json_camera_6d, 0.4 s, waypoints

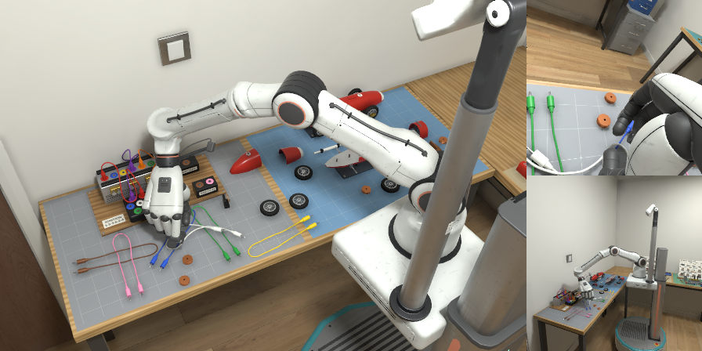R -216 152 1542, 12 72 69, -13 70 -70, 9, tips 25 45 155, 25 89 156, 9 62 105, -14 57 94, -31 56 84. Base. Camera 1269, -1 -69 -73
{"arm": {"position": [-0.216, 0.152, 1.542], "rotation": [0.983, 0.006, -0.183, -0.135, 0.698, -0.704], "gripper": 0.009, "thumb": [0.025, 0.045, 0.155], "index": [0.025, 0.089, 0.156], "middle": [0.009, 0.062, 0.105], "ring": [-0.014, 0.057, 0.094], "little": [-0.031, 0.056, 0.084]}, "base": [0.000, 0.000, 0.000]}

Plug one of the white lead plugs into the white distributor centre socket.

{"arm": {"position": [-0.111, 0.127, 1.572], "rotation": [0.825, 0.045, -0.563, -0.453, 0.648, -0.612], "gripper": 0.010, "thumb": [0.025, 0.044, 0.155], "index": [0.025, 0.089, 0.156], "middle": [0.009, 0.062, 0.106], "ring": [-0.014, 0.057, 0.094], "little": [-0.030, 0.056, 0.084]}, "base": [0.000, 0.000, 0.000]}
